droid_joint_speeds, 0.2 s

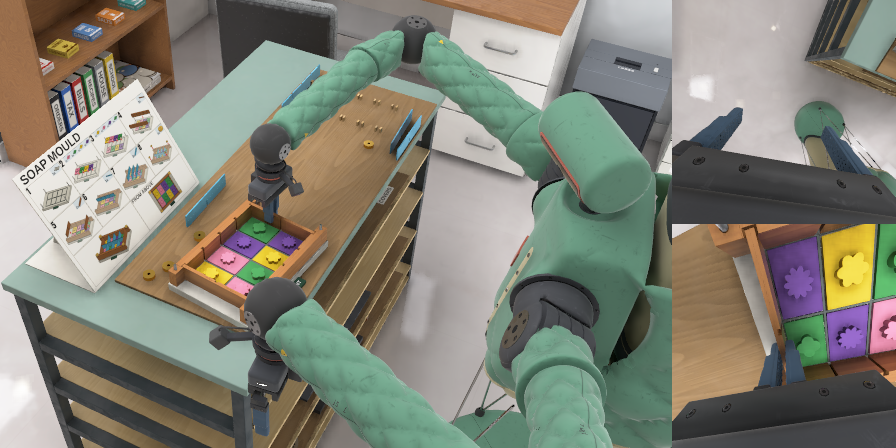R joints 101 37 -101 110 -83 83 84, 719 -78 61, 0 0 -100, 23 97 0, 7. L joints 24 116 -8 128 119 -88 30, 467 509 263, 0 0 -100, 0 -100 0, 110. Torso joints 516. Base. Camera 202 1159 1289, 20 -70 -68, -95 -32 5

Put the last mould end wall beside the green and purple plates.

[0.00, 0.00, 0.00, 0.01, 0.00, 0.01, 0.00, 0.80, 0.00, 0.00, 0.00, 0.00, 0.00, 0.00, 0.00, 0.00, 0.000, 0.000, 0.000, 0.00]
